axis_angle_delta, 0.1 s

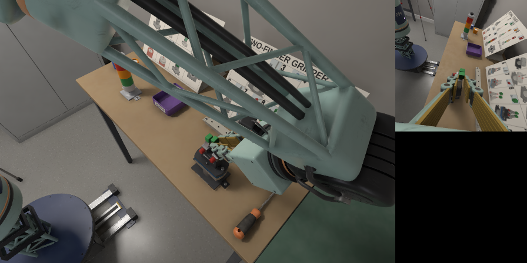R 683 -535 209, 12 64 -76, 99 1 16, 17. Base. Camera 428 -722 687, 40 44 -80, 73 -69 -1

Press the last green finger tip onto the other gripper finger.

position: 0.1 0.0 -0.3; rotation: -0.95 0.31 -0.04 0.5; gripper: 0.0
base: 0.0 0.0 0.0
